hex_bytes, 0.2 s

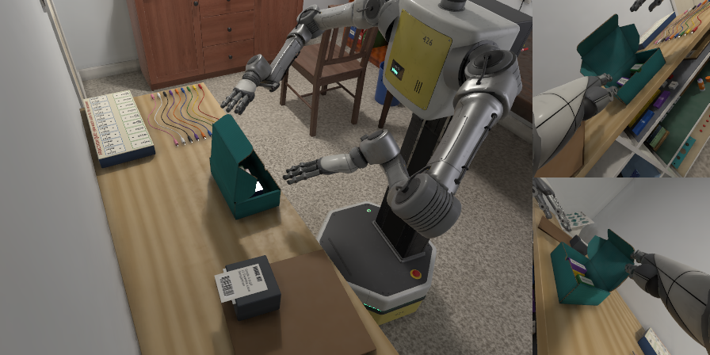R -78 777 1106, -34 77 -54, -15 -61 -77, 39, tips 30 105 101, 29 155 104, 5 166 110, -19 157 105. L 188 835 843, -26 97 -2, 96 26 5, 40, tips 30 -104 101, 29 -155 105, 5 -166 110, -19 -156 105. Base. Camera 911, 2 69 72, 100 -3 0

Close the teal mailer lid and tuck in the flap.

70587E7E671587D67A9F280080080080080080080080080080080080081E8277DD7F082989B9FB800800800800800800800800800800800800800800800
